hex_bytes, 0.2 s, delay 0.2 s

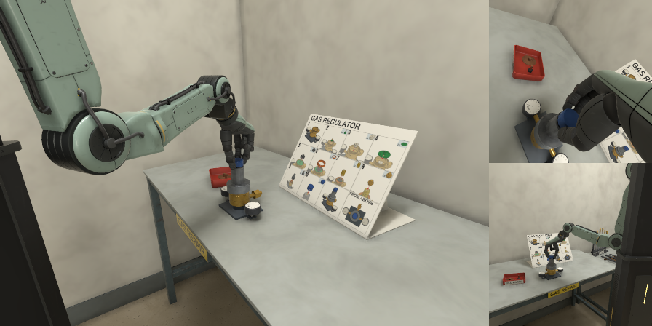R -40 270 849, 0 100 1, 46 -1 89, 30, tips 19 29 148, 31 78 149, 7 79 148, -14 52 67. Base. Camera 1235, -2 31 95, 100 6 0

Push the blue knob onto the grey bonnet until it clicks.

8037FE7B9800800800DE3800800800800800800800800800800800800800800800
